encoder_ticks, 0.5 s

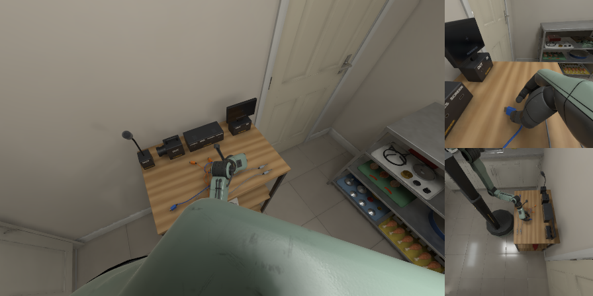R joints 77 4 103 -18 -67 82, 175 -573 909, 43 -41 -80, -80 -59 -12, 12, tips 19 34 149, 21 78 150, 8 52 89, -13 49 79. Torso joints 722. Base. Head -71 53. Camera 54 -70 1694, 20 -57 -80, -95 -32 0
2929,2092,3223,1842,1291,2979,12,19,34,149,21,78,150,8,52,89,-13,49,79,722,0,0,2048,1240,2651

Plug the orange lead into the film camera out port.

2930,2092,3240,1847,1276,2969,12,19,34,148,21,78,150,8,52,89,-13,49,79,722,0,0,2048,1240,2651
